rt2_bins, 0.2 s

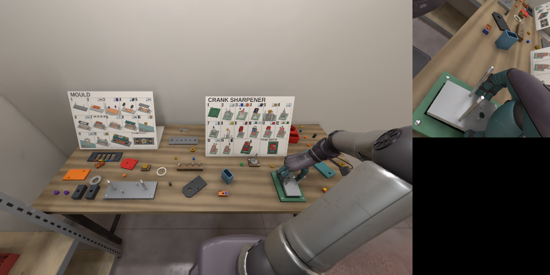R 367 -205 824, -7 0 -100, 1 100 0, 52, tips 15 13 124, 24 79 125, 7 80 125, -10 43 56, -22 42 50. Base. Head 0 45. Camera 23 152 1417, 71 0 -71, 0 -100 0

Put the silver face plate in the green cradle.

0 128 128 128 128 128 128 157 129 129 128 128 128 128 128 128 128 128 128 128 128 128 128 128 128 128 128 128
